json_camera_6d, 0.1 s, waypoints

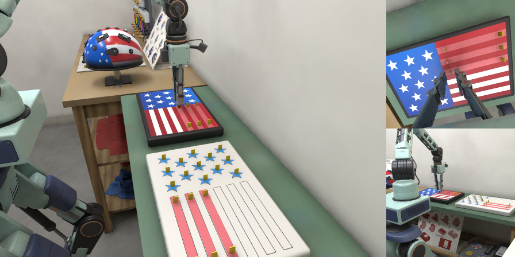R -48 -108 922, 1 87 50, 27 48 -84, 24. Base. Camera 442, -1 -87 -50
{"arm": {"position": [-0.048, -0.108, 0.922], "rotation": [0.963, -0.145, 0.226, 0.268, 0.480, -0.835], "gripper": 0.024}, "base": [0.000, 0.000, 0.000]}

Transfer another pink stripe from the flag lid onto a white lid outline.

{"arm": {"position": [-0.048, -0.093, 0.930], "rotation": [0.962, -0.147, 0.230, 0.273, 0.478, -0.835], "gripper": 0.024}, "base": [0.000, 0.000, 0.000]}
